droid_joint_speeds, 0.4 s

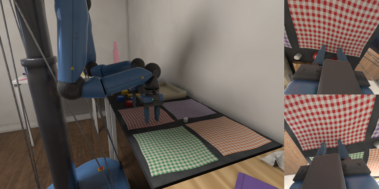R joints -2 -17 119 0 -102 -88, 329 -204 798, 0 0 -100, 100 0 0, 40. L joints -42 -3 106 0 -103 -47, 329 -11 799, 0 0 -100, -100 0 0, 41. Torso joints 687. Base. Camera 64 -836 1151, 31 89 -32, 94 -33 -1

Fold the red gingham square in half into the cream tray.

[0.00, -0.01, -0.11, 0.00, 0.12, 0.00, 0.58, 0.00, -0.01, -0.11, 0.00, 0.12, 0.00, 0.57, 0.000, 0.000, 0.000, 0.000]
